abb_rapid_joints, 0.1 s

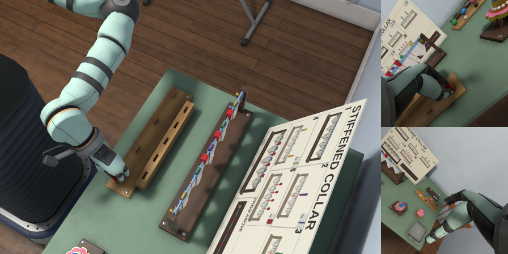R joints 156 93 -115 111 -105 89 -161, 468 -287 383, 0 0 -100, 100 0 0, 81, tips 13 -10 103, 18 89 104, 3 90 105. L joints 79 35 -74 105 69 -104 121, 514 16 30, 1 0 -100, -100 -1 -1, 0, tips 13 -30 104, 15 -48 106, 6 -36 59. Torso joints 205. Camera 819 -183 904, -22 40 -89, 88 48 0
T_ROB_R: MoveAbsJ [156.2,93.0,-114.8,111.4,-105.0,89.5,-161.1], vmax, fine, tool0;
T_ROB_R: g_MoveTo 80.6;
T_ROB_R: Set_thumb [12.6,-10.3,103.3];
T_ROB_R: Set_index [17.8,89.0,104.3];
T_ROB_R: Set_middle [3.4,89.6,105.3];
T_ROB_L: MoveAbsJ [78.8,34.6,-73.8,105.5,69.1,-103.5,121.5], vmax, fine, tool0;
T_ROB_L: g_MoveTo 0.0;
T_ROB_L: Set_thumb [13.0,-29.6,104.3];
T_ROB_L: Set_index [15.1,-47.8,105.8];
T_ROB_L: Set_middle [5.7,-36.2,59.5];
Set_torso [204.7];

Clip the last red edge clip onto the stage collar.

T_ROB_L: MoveAbsJ [80.6,35.4,-72.6,106.6,72.3,-105.4,121.9], vmax, fine, tool0;
T_ROB_L: Set_thumb [16.9,-59.4,88.8];
T_ROB_L: Set_index [20.0,-17.3,87.0];
T_ROB_L: Set_middle [5.7,-36.2,56.5];
